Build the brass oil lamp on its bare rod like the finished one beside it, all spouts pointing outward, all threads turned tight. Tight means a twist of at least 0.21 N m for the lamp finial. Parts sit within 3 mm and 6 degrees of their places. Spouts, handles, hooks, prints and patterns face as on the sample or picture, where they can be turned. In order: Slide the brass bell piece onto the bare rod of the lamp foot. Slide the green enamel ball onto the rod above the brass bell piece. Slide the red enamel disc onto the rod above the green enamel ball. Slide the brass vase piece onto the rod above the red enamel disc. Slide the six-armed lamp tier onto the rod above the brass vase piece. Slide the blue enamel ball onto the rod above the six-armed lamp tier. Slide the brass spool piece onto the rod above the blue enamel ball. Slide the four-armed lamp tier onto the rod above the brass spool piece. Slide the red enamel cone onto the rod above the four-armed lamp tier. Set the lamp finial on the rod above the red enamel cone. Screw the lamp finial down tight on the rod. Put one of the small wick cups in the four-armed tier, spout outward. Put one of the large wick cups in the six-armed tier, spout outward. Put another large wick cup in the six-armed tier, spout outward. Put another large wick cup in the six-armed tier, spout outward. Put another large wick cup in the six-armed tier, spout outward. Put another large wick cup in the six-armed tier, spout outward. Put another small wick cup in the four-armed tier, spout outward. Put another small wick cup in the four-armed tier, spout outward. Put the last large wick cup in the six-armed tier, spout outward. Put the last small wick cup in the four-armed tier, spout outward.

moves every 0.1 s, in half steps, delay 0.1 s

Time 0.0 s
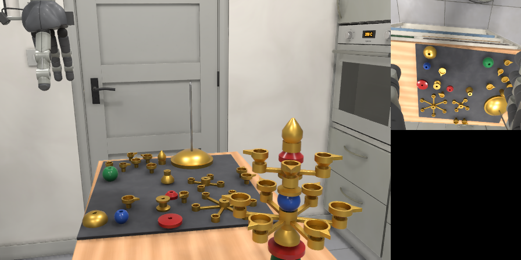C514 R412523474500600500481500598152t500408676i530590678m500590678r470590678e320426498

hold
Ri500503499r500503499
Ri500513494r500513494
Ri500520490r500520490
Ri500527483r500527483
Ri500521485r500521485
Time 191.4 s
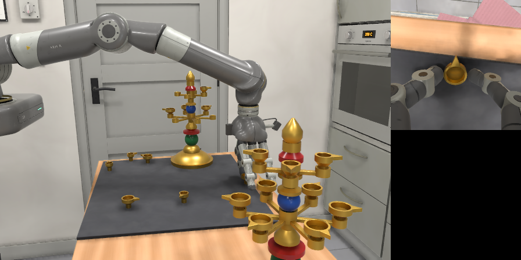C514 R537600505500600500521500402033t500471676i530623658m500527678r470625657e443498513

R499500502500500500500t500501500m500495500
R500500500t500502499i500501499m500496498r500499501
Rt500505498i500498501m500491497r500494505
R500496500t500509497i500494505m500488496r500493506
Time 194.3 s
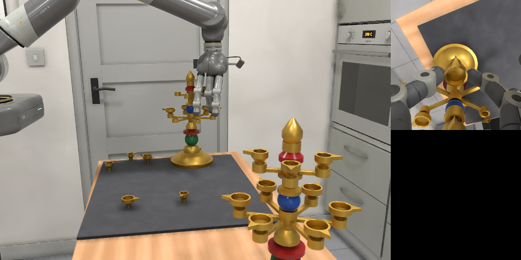C514 R513557552500600500473500404029t500472676i530595676m500525678r470595676e421458538

R499512502
R499508502
hold
hold
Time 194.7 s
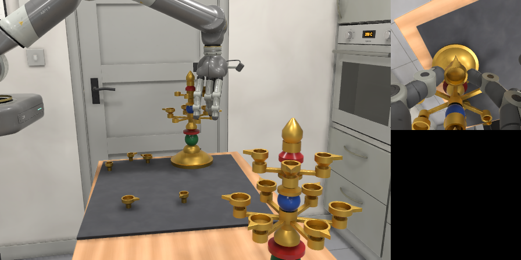C514 R513559552500600500473500404029t500472676i530595676m500525678r470595676e421459538

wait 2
Rt500504499m500494498
R500502500t500499500m500499500
Rt500498500m500501500
Rt500497500m500503500
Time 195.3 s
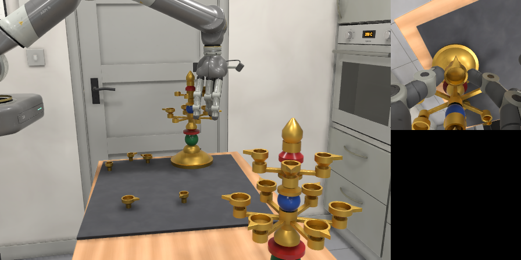C514 R513560552500600500473500404031t500471676i530595676m500525678r470595676e421459538

Rt500496500m500504500
Rt500496500i500508496m500505500r500509496
R501498498i500517491r500517491
R503482497i500519489r500517490
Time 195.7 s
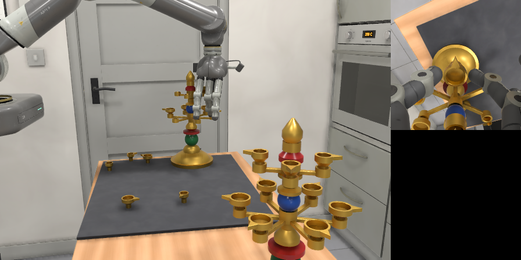C514 R513560552500600500473500404040t500467676i530599675m500530678r470600674e421459538

R511466493t500498500i500516489m500502500r500516489
R529462472501498503500i500511491r500514490
R546470444502496505500i500510492r500511492
R526486418502496505500i500507494r500506495
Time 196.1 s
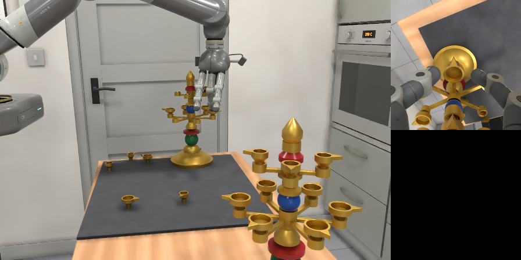C514 R518553548499600500474500404044t500465676i530619662m500532678r470621661e425462535

R486498403502496507500
R454502404502496505500r500502498
R441510410501496504500
R437522415500496506500i500503497
